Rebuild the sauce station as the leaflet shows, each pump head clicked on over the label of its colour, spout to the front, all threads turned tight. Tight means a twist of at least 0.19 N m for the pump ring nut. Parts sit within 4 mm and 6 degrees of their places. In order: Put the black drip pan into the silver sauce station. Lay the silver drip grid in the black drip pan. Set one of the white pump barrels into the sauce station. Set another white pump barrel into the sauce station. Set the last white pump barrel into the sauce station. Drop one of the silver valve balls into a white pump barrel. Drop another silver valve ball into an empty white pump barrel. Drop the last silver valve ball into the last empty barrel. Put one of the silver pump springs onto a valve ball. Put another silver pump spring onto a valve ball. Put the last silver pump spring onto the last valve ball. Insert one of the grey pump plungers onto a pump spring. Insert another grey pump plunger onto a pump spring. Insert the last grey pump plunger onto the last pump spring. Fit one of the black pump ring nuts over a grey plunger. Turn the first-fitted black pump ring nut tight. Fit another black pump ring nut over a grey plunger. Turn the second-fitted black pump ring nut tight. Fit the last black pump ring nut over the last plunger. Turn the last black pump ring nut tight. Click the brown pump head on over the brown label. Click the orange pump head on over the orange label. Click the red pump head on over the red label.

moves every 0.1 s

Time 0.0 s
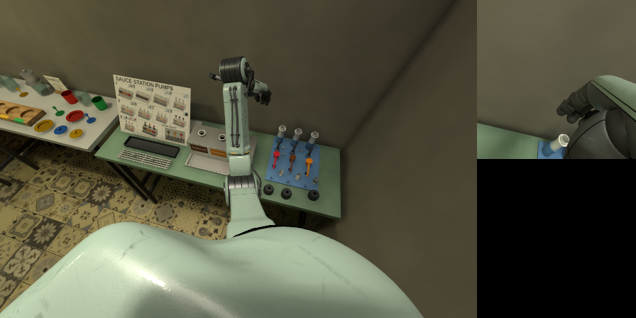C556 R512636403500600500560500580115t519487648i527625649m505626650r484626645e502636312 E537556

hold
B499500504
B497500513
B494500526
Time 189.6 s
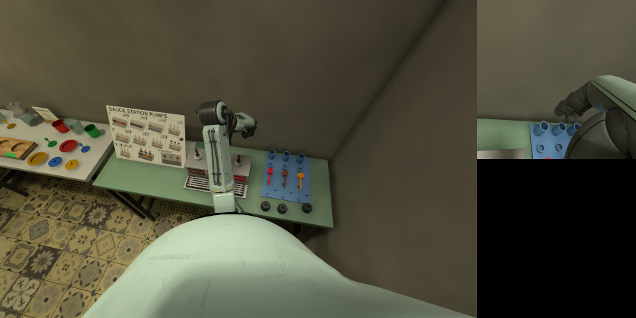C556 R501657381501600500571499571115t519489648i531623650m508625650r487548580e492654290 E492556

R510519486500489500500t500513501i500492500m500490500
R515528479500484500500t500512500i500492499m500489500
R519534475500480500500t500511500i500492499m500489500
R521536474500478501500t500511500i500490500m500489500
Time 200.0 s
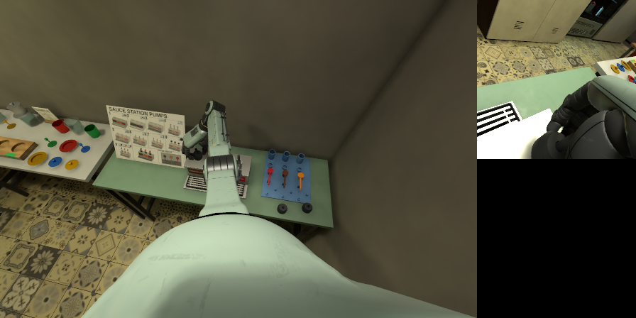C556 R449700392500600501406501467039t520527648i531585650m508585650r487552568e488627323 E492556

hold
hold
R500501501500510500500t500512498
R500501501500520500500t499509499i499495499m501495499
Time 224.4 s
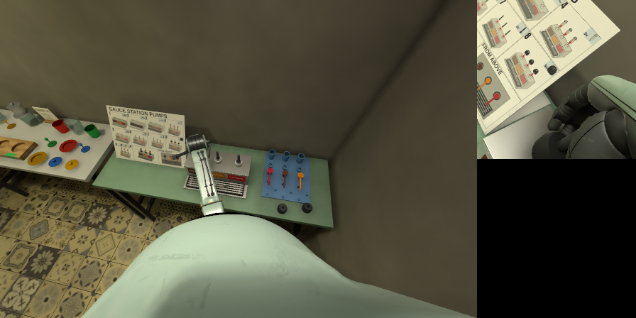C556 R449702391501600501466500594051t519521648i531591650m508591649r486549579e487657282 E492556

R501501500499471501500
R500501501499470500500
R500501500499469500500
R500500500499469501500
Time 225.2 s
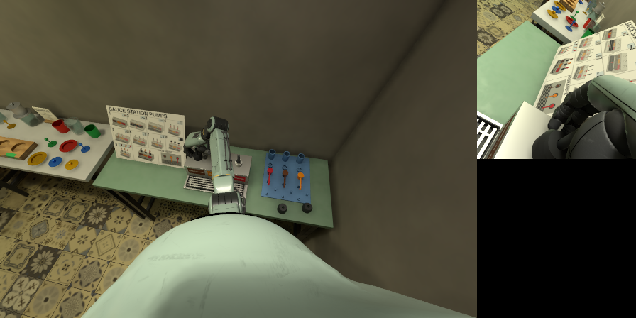C556 R449702392501600501403500524051t519521648i531591650m508591649r486549579e491647302 E492556

R500500500499470500500
R500499500499472500500
R501499500499473500500t500501500i500499500
R500499500499476500500t500505500i500496500m500496500
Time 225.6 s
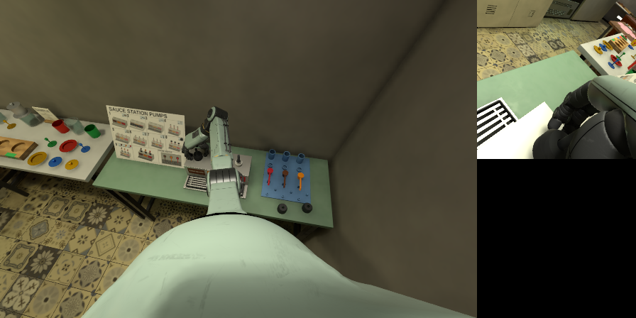C556 R450702392500600501402500481050t519522648i531591650m508591649r486549579e489635316 E492556

R500499501499480500500
R500499500499488500500i500496500
Rt500499500i499500500m500501500
R500499499500499500500t501504500i499498500m500499500r500500499
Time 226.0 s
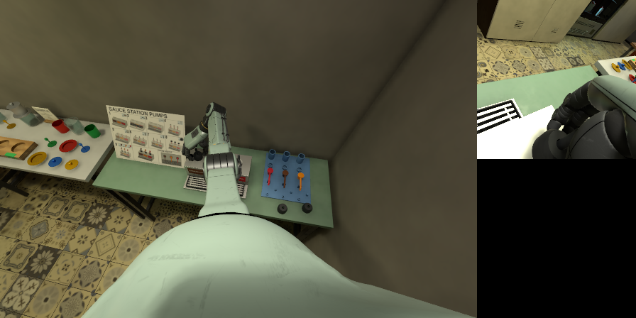C556 R450702392500600500406500467043t519525648i531587650m508587649r486549579e488625323 E492556

Rt501512498i499495499m500496499r500500496
Rt502517497i499492499m500493499
R500500500500502500500m500493498r500500496
R500500500500509500500t501516496i499490498m500491498r500500497
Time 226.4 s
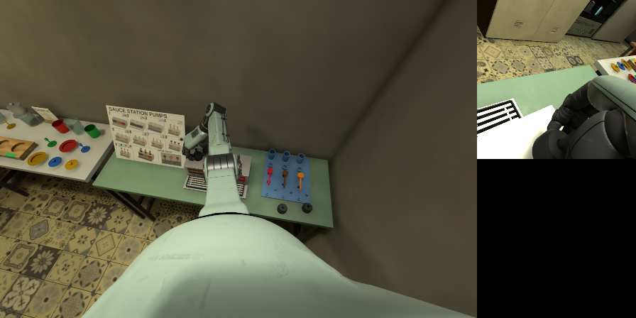C556 R450702392500600501405500469040t520528648i530586650m508586649r486549575e488626323 E492556

R500500500500517500500t501515497r500500497
R500500500500521500500t501514497i499492498m500492498r500501497
R500500500500522500500i499493499m500493499r500501497
R500500500500522500500t501513498m500494499r500501497
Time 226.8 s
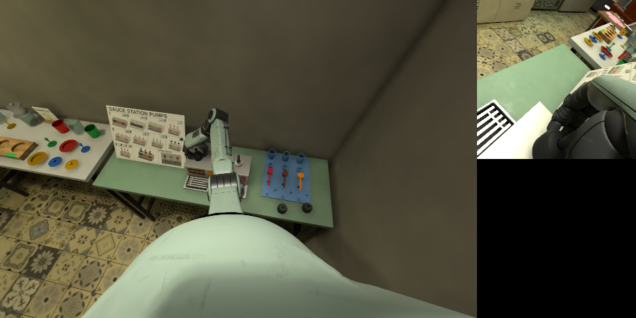C556 R449702392500600500400500500039t519527648i531586650m508586650r486550571e490637313 E492556

R500500500500528500500t502512498i500494499r500501497
R500500500501534500500t501511498m500495498r500501497
R499500499501536500500t501509498i499495499r500501498
R499500499500535500500t501508499i499496500m500497499r500501499
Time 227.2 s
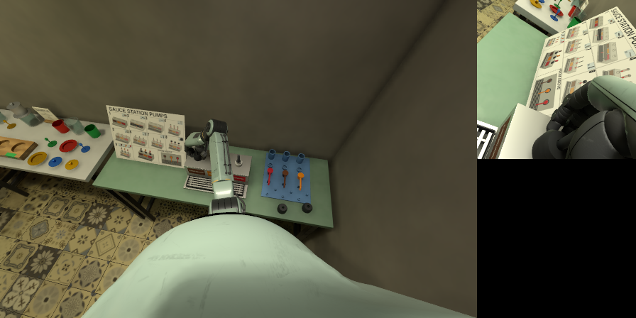C556 R449702392500600500413500549040t518527648i531585650m508586649r486551568e491649298 E492556

R499500500500533500500t502507499
R499500500501532500500
R499500500501531500500i499497499
R499501500500530499500t502507499
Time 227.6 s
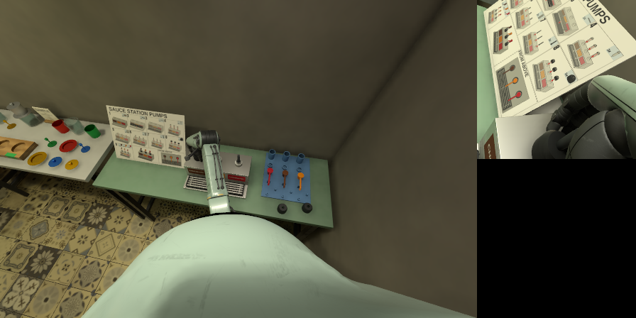C556 R449702392500600500446500584040t519526649i531585650m508586649r486551568e489655287 E492556

R499501500500530499500t502506499i499498499m500498499r500500501
R499500500501530499500
R499500500500530499500t502508499i500497500
R499500500500530500500t502510498i500496499m500497499
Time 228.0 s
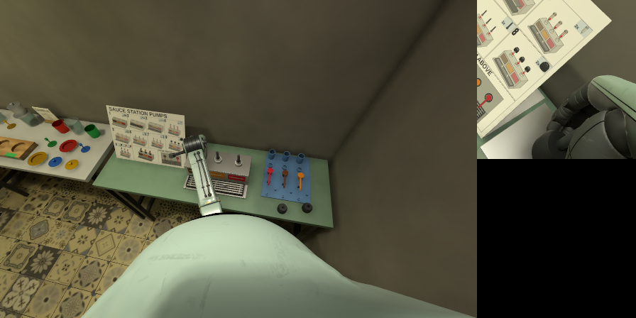C556 R449702391500600500490500599041t519526649i531586650m508586649r486551568e486657282 E492556

R499500500500530500500t502511498m500496499r500500499
R499500500500530499500t502510498
R498500501500532499500
R498500501500533499500i499495499
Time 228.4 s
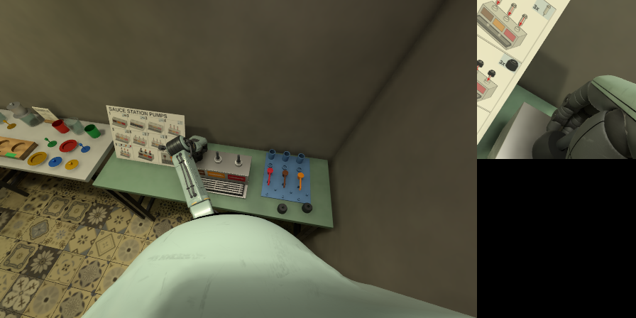C556 R449703391499600500537500593040t518527648i531585650m508586649r486551568e480655283 E492556

R499500501499533499500
R499500501499535499500t504511498m500495499
R499500501499537499500
R499500501499536499500
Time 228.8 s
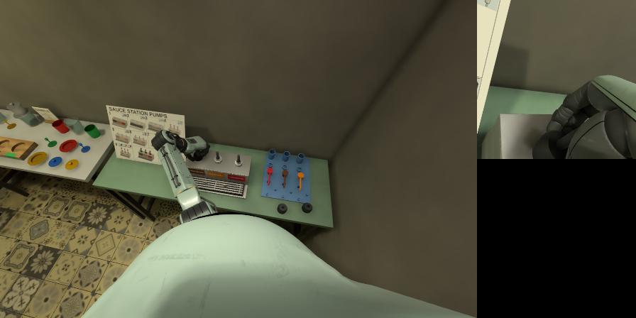C556 R449703392499600500575500566040t518527648i531585650m508586649r486551568e471648293 E492556

R499500501499532499500
R499500502499528499500
R499500502499527500500
R499500501499526500500t503507499i500497499m500497499
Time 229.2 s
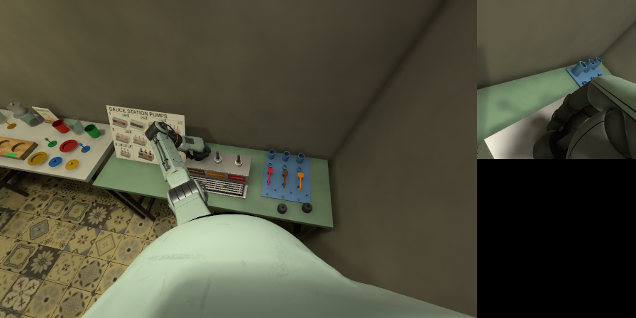C556 R449703392499600501596500526040t518527648i531585650m508586649r486551568e463637305 E492556

R499500501498523500500t501502500i500499500m500499500
R499499502498517500500t500499500i500501500m500501500
R499499501499502500500
R500500499499486500500t501499500i500501500
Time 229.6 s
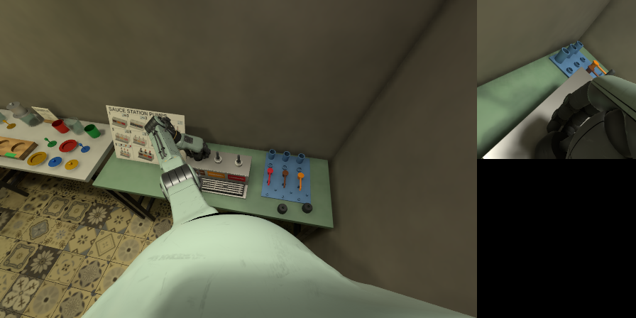C556 R449703392500600500600500508042t518526648i531586650m508588650r486551568e460627312 E492556

R500500498499477500500t501498500i500502500m500500499
R500500498499473500500t500496500i500504500m500503500
R500501499500472499500i500503500
R500501499500470499500r500499501
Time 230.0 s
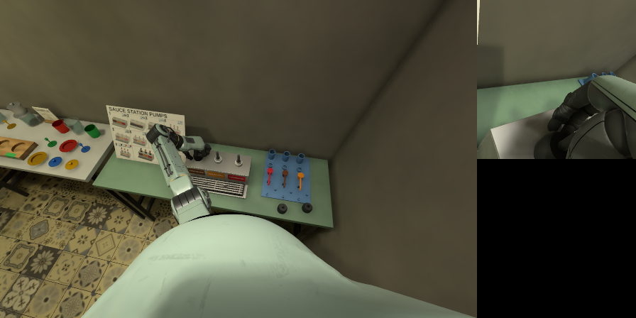C556 R449702392500600500588500547049t518522648i531590650m508591650r486551568e465641301 E492556

R500501499500466500500t501499500i500501500r500498506
R501501499500463500500t501499500r500497508
R501500498500463500500r500498508
R501500499500465500500r500499506
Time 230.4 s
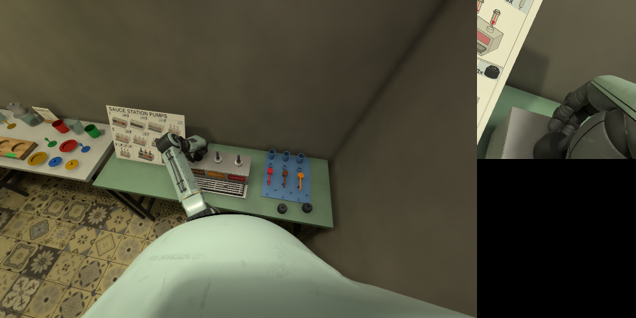C556 R449702392501600499550500586050t519521648i531590650m508591650r486548576e475652289 E492556

R501501499500466501500r500500504
R501502499500467501500
R501501500500469501500
R501501500500470501500i500501500r500500501
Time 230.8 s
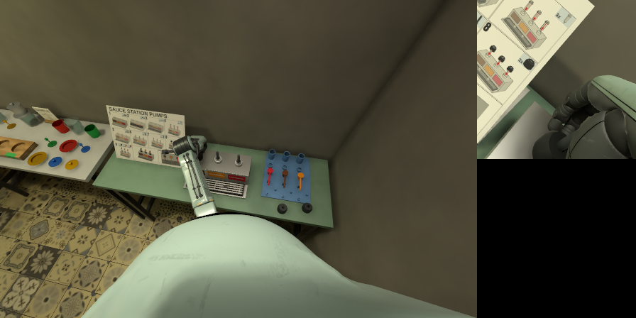C556 R449702392501600500503500600050t519521648i531591650m508591650r486548579e483656282 E492556

R501501500500470501500
R501501500500470500500
R500500500500471500500
R500501500499471501500
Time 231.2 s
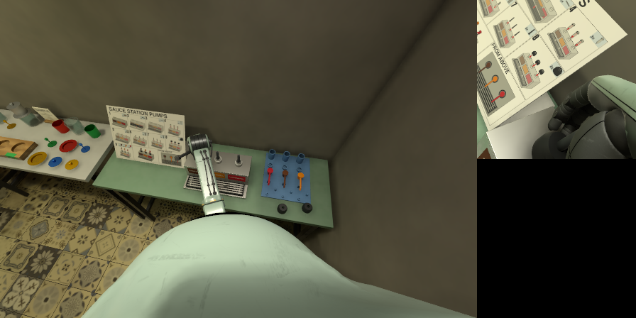C556 R449702391502600501459500591051t519521648i531591650m508591650r486548580e487657283 E492556

R501501500499470501500
R501501500499469501500
R500500501499469501500
R500500501499468501500
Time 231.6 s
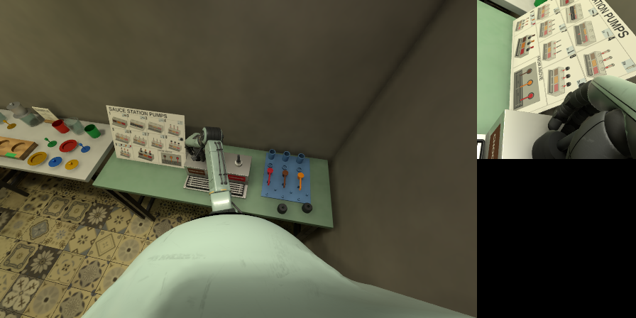C556 R449703392501600501422500562051t519521648i531591650m508591650r486548580e490653290 E492556

R501500500499466500500
R501500500499465500500
R500500501499469501500t500504500i500496500m500496500
R500500501498476501500
